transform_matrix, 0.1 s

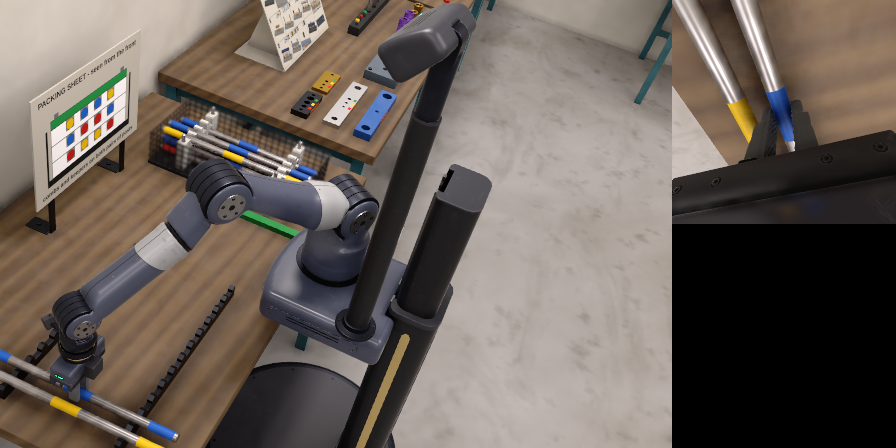R 380 510 839, -1 0 -100, 2 -100 0, 19. Base. Camera -186 1260 2137, 16 -75 -64, -91 -36 21
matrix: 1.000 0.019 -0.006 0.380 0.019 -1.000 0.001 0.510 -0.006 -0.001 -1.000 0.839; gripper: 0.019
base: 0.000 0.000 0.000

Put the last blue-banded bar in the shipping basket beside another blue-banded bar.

matrix: 1.000 0.019 -0.005 0.381 0.019 -1.000 0.003 0.511 -0.005 -0.003 -1.000 0.867; gripper: 0.000
